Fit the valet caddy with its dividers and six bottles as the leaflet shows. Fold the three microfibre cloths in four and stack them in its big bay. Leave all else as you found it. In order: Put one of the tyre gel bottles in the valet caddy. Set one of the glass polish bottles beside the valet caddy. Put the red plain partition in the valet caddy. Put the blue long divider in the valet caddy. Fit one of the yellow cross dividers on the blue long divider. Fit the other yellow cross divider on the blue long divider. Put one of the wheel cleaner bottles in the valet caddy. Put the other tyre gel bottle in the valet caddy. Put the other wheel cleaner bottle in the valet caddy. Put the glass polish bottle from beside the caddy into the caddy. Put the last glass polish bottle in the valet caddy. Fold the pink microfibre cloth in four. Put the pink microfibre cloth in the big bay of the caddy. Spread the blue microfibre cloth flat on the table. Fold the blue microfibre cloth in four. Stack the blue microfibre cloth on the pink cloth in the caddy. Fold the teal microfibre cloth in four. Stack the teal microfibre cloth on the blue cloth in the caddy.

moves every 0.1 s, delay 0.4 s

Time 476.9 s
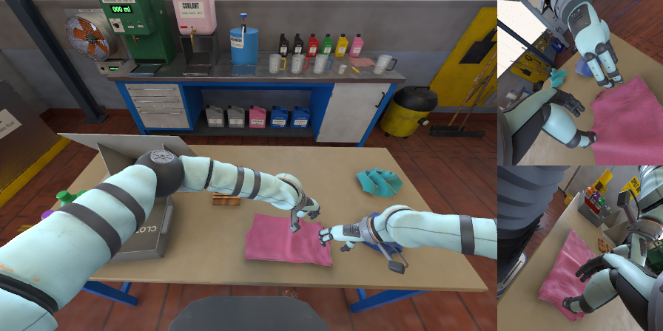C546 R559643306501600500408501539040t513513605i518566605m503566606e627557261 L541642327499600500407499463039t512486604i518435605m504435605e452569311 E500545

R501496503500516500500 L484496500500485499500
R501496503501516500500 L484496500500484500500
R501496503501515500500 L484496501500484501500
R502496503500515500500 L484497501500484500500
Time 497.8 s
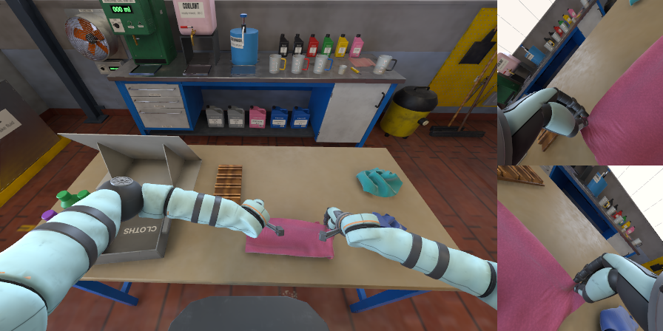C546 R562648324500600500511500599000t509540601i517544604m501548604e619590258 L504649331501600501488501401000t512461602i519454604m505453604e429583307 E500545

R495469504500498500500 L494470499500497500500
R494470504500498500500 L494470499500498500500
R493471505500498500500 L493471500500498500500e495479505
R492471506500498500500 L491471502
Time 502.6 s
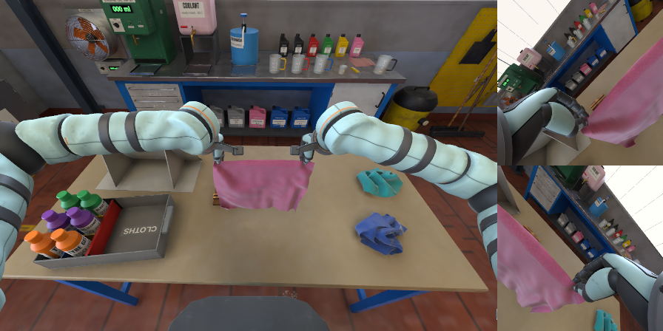C546 R535594344500600499501501600000t510540601i518544604m505548605e603566295 L476593344501600500499500400000t511461602i518454604m502454604e402550305 E500545

R499498516501499500500 L499498516
R499498520 L499498520
R499498521 L499498522
R499497522 L499498522
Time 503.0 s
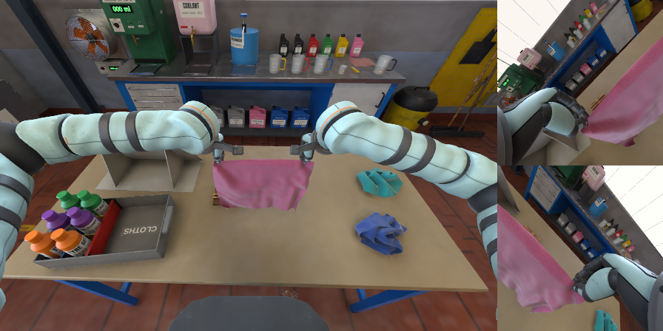C546 R535594345500600499501501600000t510540601i518544604m505548605e603566296 L476593345501600500499500400000t511461602i518454604m502454604e402550306 E500545

R500497522 L499498522
R499497522 L499498522501500501500
R499498522 L499498522
R500498522 L499498522
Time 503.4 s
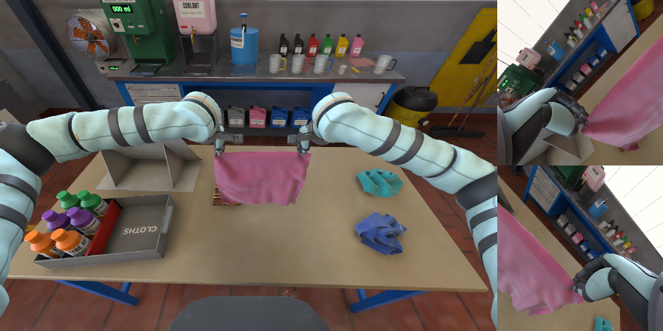C546 R535594355500600499500501600000t510540601i518544604m505548605e599567299 L475593355500600499499500400000t511461602i518454604m502454604e404552307 E500545

R499497523 L498498523
R499498521 L498499522
R500504512502500500500 L499504514
R499510502 L499510503
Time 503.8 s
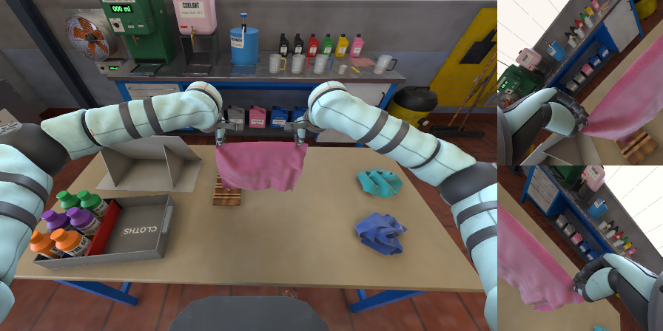C546 R534593364500600499500501600000t510540601i518544604m505548605e595567301 L475593364499600500499500400000t511461602i518454604m502454604e407553308 E500545

R500513491e501514496 L499512492
R500513483 L499512483
R500512479 L499512479
R500510478 L500510478
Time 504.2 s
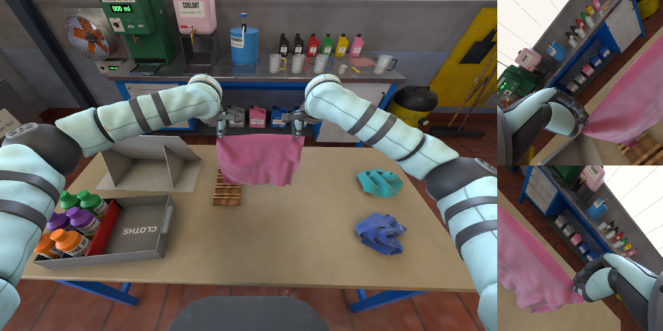C546 R534594373500600500500500600000t510540601i518544604m505548605e591567303 L475594373500600500499500400000t511461602i518454604m502454604e411554309 E500545

R500508477 L499508477
R500507477 L499507477
R500506477 L500505477
R500505476 L499505476
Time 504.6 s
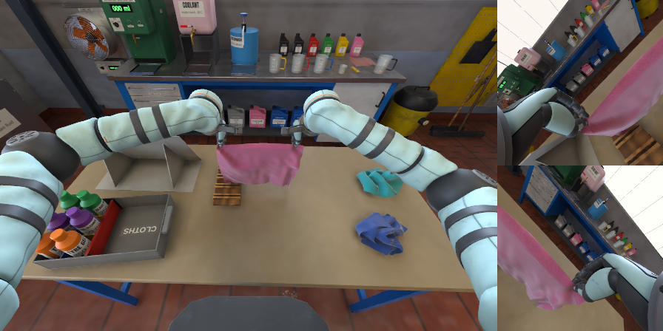C546 R534600367500600501501499600000t510540601i518544604m505548605e593572300 L474600368500600501499501400000t511461602i518454604m502454604e408557308 E500545

R500504476 L499505475
R500505476 L499505476
R500506476499500500500 L499505476499500500500
R500507476 L500506476
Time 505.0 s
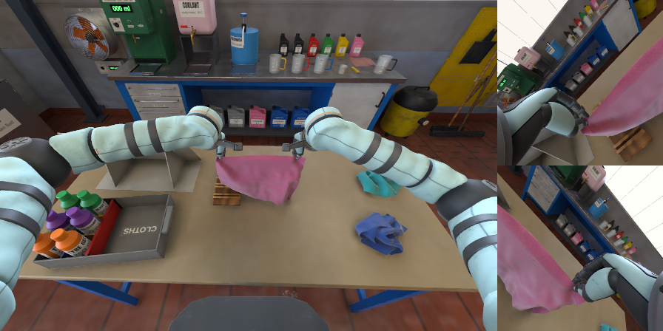C546 R534604358500600501501499600000t510540601i518544604m505548605e598575297 L474604358500600501499501400000t511461602i518454604m502454604e404559306 E500545

R500507477498499500500 L500508477498500500500
R500508478497499500500 L499509478497500501500
R500509478497500500500 L499508478497500501500
R500509478497500500500 L499509478497500500500
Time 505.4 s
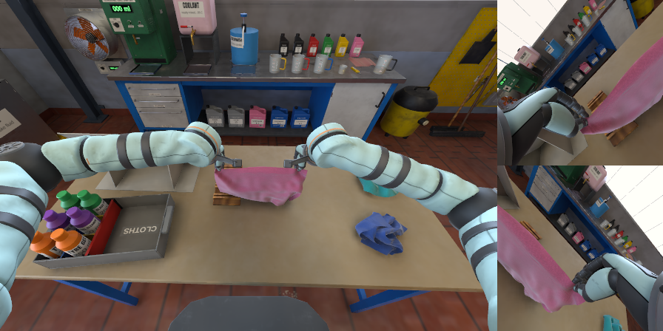C546 R534607346500600501501499600000t510540601i518544604m505548605e602577293 L474607347500600500499500400000t511461602i518454604m502454604e401561304 E500545

R500509478497500500500 L499510478497500500500
R500509478497500500500 L499509478497500500500
R500509478497500499500 L500509478497500500500
R500509479 L499509479
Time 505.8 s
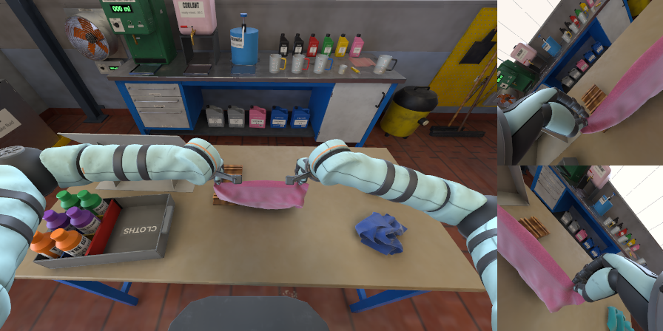C546 R534611338500600498500502600000t510540601i518544604m505548605e604578290 L474611338499600497499497400000t511461602i518454604m502454604e400562304 E500545

R500510479498500500500 L499509479498500500500
R500510478497500500500 L499510478497500500500
R500510479497500500500 L499511478497500500500
R500511479497500500500 L500511479497500500500
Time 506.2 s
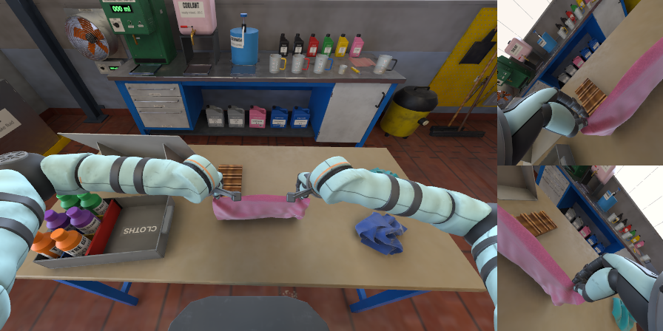C546 R534616328500600493500507600000t510540601i518544604m505548605e606580288 L474616328500600493499493400000t511461602i518454604m502454604e400564303 E500545

R500512479497500500500 L500512479497500501500
R500512480497500500500 L499512480497500501500
R500512480497500500500 L499512480497500500500
R499512479497500500500 L499512480497500500500
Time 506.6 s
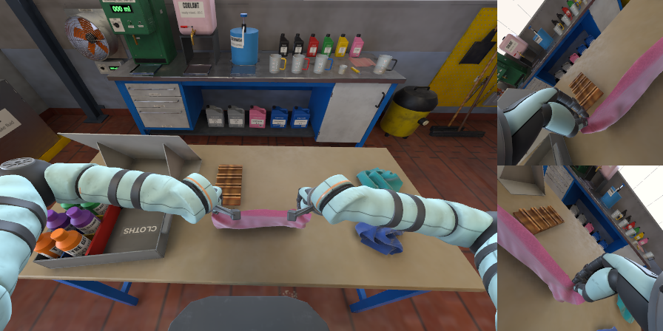C546 R534621319500600490500510600000t510540601i518544604m505548605e607583285 L474621319500599490499490401000t511461602i518454604m502454604e399567302 E500545

R499512480497500500500 L499512479497500500500
R500512480497500500500 L500512479497500500500
R500511482497500500500 L500511482497500500500
R500509484498500500500 L499509484
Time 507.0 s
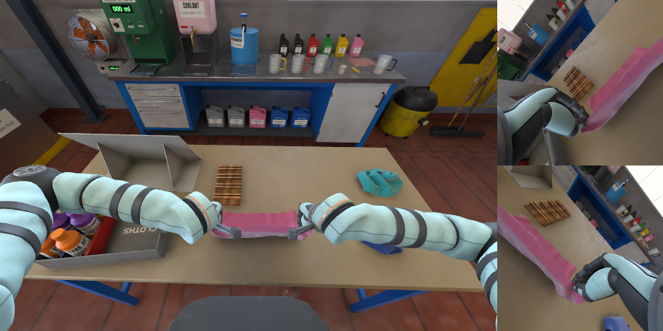C546 R534627310500599486500514599000t510540601i518544604m505548605e608586281 L474627310500599485499485401000t511461602i518454604m502454604e400572301 E500545

R500507487 L499507487498500500500
R500504491499500500500 L500504491
R500502495 L499502495
L499500498
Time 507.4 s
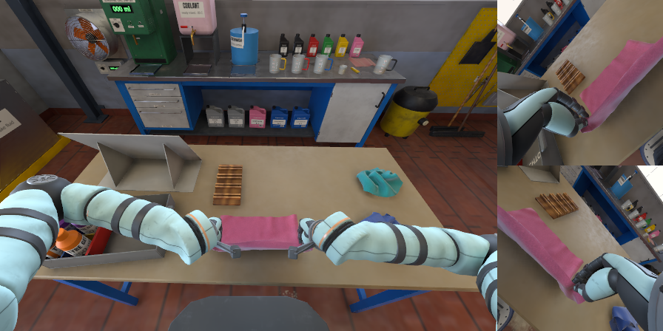C546 R534633302500598482500518598000t510540601i518544604m505548605e608590278 L474632302500598481499481402000t511461602i518454604m502454604e401577300 E500545

hold
hold
hold
R500500503 L500500503501500500500
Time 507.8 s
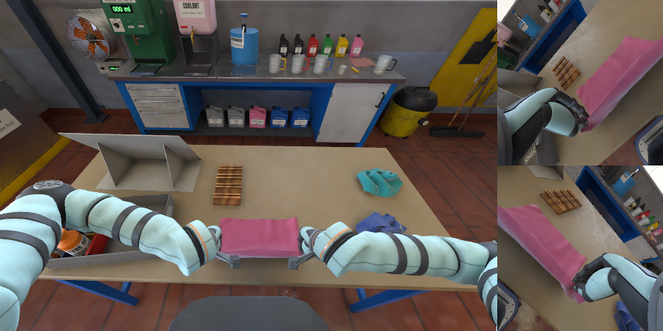C546 R534635298500598480501520598000t510540601i518544604m505548605e608593275 L474635298500598479500479402000t511461602i518454604m502454604e401579299 E500545

R500502506502499499500 L500502506502500500500
R500503509503499499500 L500504509503500500500
R500505511503500500500 L500506511503500500500
R500506512503500500500 L500507512504500500500
R500507512504500500500 L499507512504500500500
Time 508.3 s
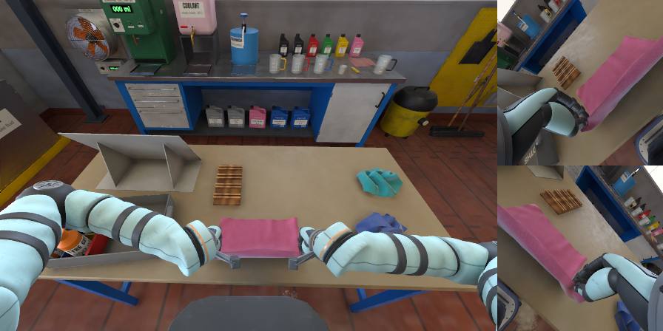C546 R534636298500598480501520598000t510540601i518544604m505548605e608593276 L474635299500598480499480402000t511461602i518454604m502454604e401579299 E500545

R500508512504500500500 L499508512504500500500
R500509512504500500500 L500509512504500500500
R500509512504500500500 L500509512504500500500
R500509512504500500500 L499508512504500500500
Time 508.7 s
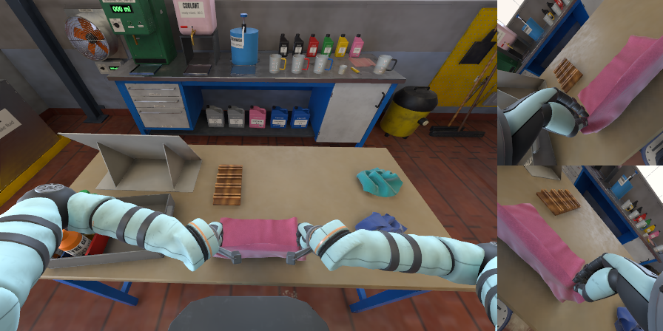C546 R534638303501599484500516599000t510540601i518544604m505548605e608593275 L474638303500599484500484401000t511461602i518454604m502454604e401581298 E500545

R500509512504500500500 L499509512504500500500
R500509511503500500500 L499510511504500500500
R500509510503500500500 L499510511503500500500
R500510510503500500500 L500510511503500500500
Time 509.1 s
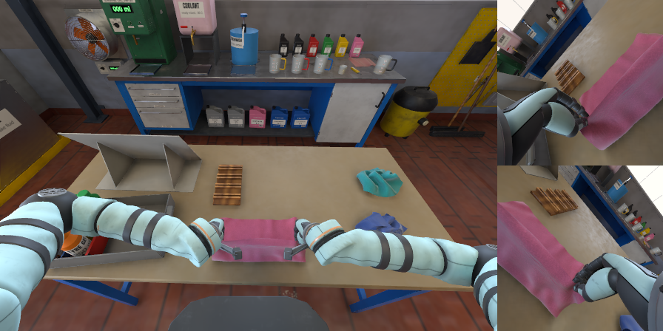C546 R534643310501599490500510599000t510540601i518544604m505548605e607595275 L474643310500600490500490400000t511461602i518454604m502454604e401583297 E500545

R500511510503499500500 L500510510503500500500
R500511510 L499510510502500500500
R500510510502500500500 L499511510502500500500
R500510510503500500500 L499511510502500500500
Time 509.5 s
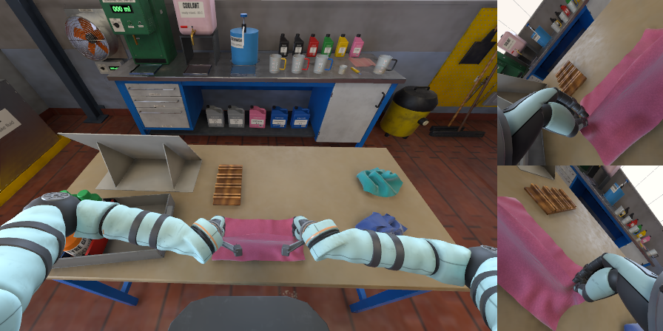C546 R534648315501600494500506600000t510540601i518544604m505548605e606596275 L474648315499600495500495400000t511461602i518454604m502454604e402585296 E500545

R500510509 L499509509502500500500
R500508507502500500500 L500508507
R500506506 L500506506502500500500
R501504504 L499504504
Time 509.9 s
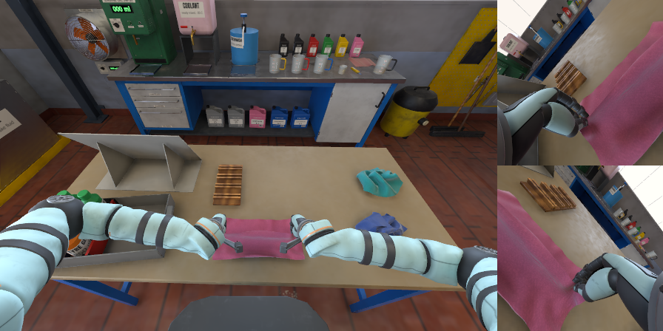C546 R534654319501600497500503600000t510540601i518544604m505548605e604598275 L474654320499600498500498400000t511461602i518454604m502454604e403587296 E500545

L499501502
R500499500
hold
hold
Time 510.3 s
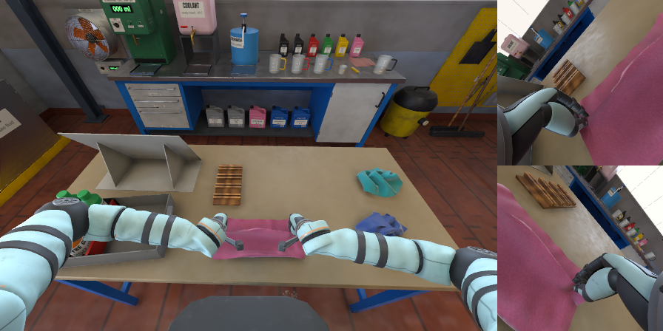C546 R534657322501600499500501600000t510540601i518544604m505548605e603599275 L474657323499600499500499400000t511461602i518454604m502454604e404588296 E500545

R500498501 L499498501
R500497502 L500497502
R500495503 L500496503e501494504
R500495504501501501500 L499495504
R500496505 L499496505500500499500
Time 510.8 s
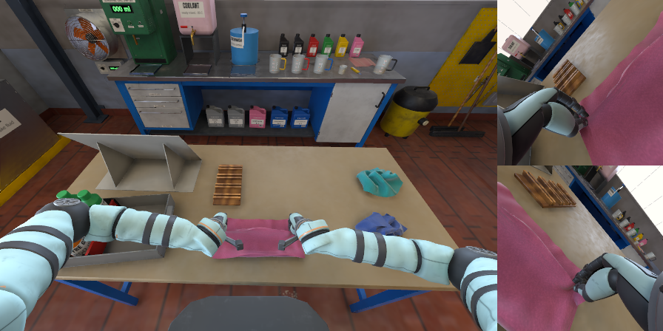C546 R534658323501600499500501600000t510540601i518544604m505548605e603599275 L474658324499600500500500400000t511461602i518454604m502454604e404589296 E500545

R500498504 L500498504
R500501501 L500501501
R500504498 L499504498
R500505496 L499505496
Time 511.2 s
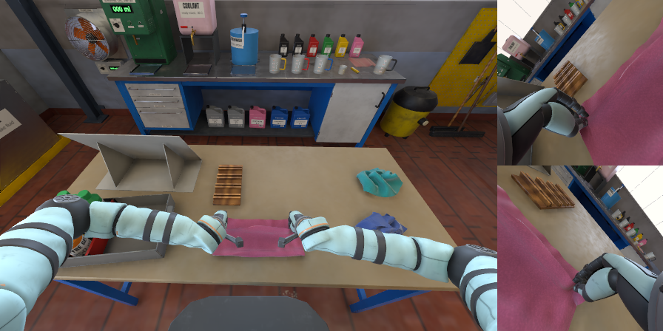C546 R534657325500600500500500600000t510540601i518544604m505548605e603598276 L474657325499600500500500400000t511461602i518454604m502454604e404587297 E500545

R500505495 L500505495
R500504495 L500504495
R500503495 L499503495
R500502496e500499501 L499503496
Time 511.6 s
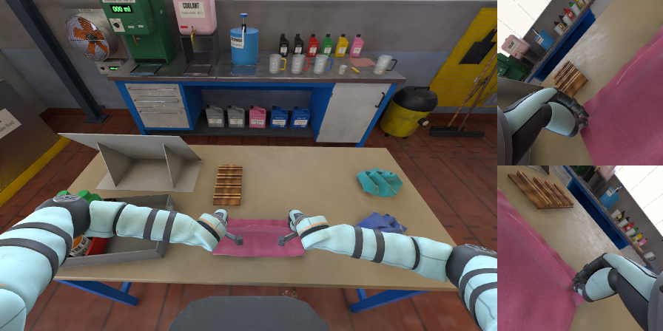C546 R534658326500600500501500600000t510540601i518544604m505548605e603598276 L474658326500600500500500400000t511461602i518454604m502454604e404587296 E500545

R500501497 L500502497
hold
L499500499
hold
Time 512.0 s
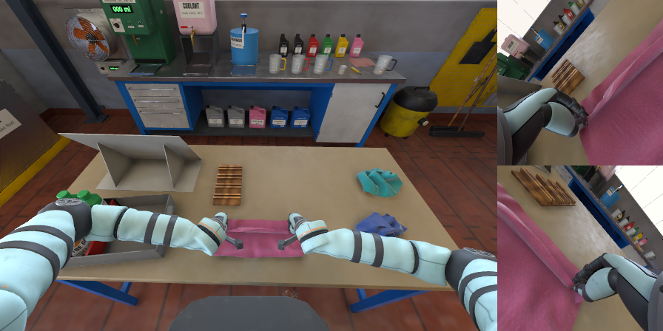C546 R534660324500600500501500600000t510540601i518544604m505548605e602600275 L474660325500600500500500400000t511461602i518454604m502454604e404589296 E500545

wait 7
Lt506472483
R500499500t506519489i499485492m499490495 L499499500t505479489i498517492m502508496
R500499502t504503499i499497498m499497499 L499499502t502496498i499506498m502501499
R500499502t503489503i500506501m499502500 L499499502t501509503i499497501m501496501
R500499502t504488503 L500499502t501511503
R500499502t504484503i501508501m500504500 L500499502t501515502i499493500m500493500
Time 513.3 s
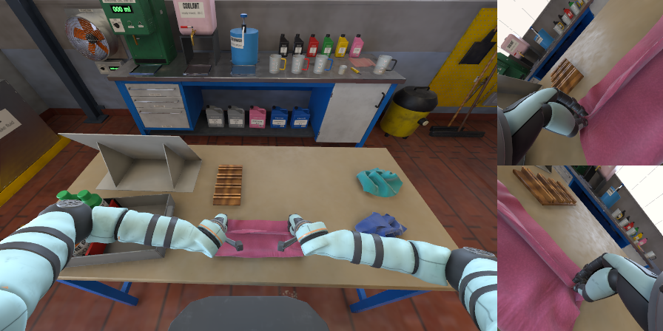C546 R534661324500600500501500600000t510540601i518544604m505548605e602599275 L474661324500600500500500400000t511461602i518453604m502454604e404590295 E500545

R500499502t503489502i500505501m500502500 L500499502t501510501i500497500m500498500
R500499502t502487501i500506500m500505500 L500499502t501513500i500494500m500495500
R500499502t501491500i500502500m500502500 L500499502t500509500i500497500m500498500
R500499502t500489500i500504500m500506500 L500499502t500511500i500494500m500494500
